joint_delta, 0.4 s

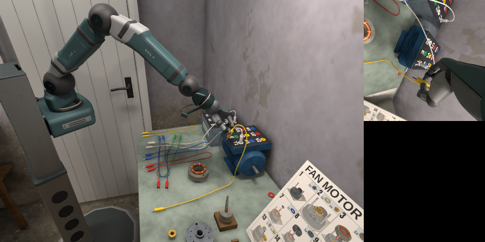R joints 54 42 92 -3 -87, 449 -587 229, -14 -83 -54, 93 8 -36, 0, tips 18 37 105, 19 58 108, 7 45 63. Torso joints 754. Base. Camera -112 -967 657, 56 67 -49, 75 -66 -3

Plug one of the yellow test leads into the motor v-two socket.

R472560428346581500t502515491i502485490m500500500 B500500500
